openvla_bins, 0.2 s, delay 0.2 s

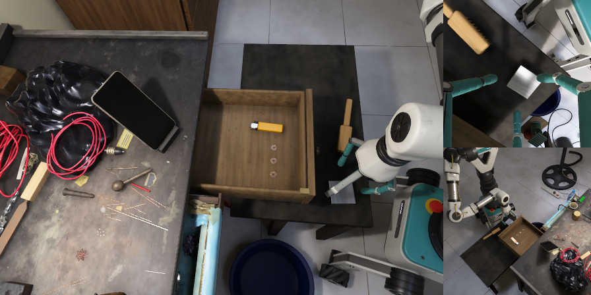R 302 84 704, -1 38 93, 5 93 -37, 81, tips 0 -47 199, 41 23 200, -41 24 200. Camera 771, -8 -39 -92

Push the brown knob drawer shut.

123 115 123 134 103 119 119 128 128 128 128 129 128 128 128 128
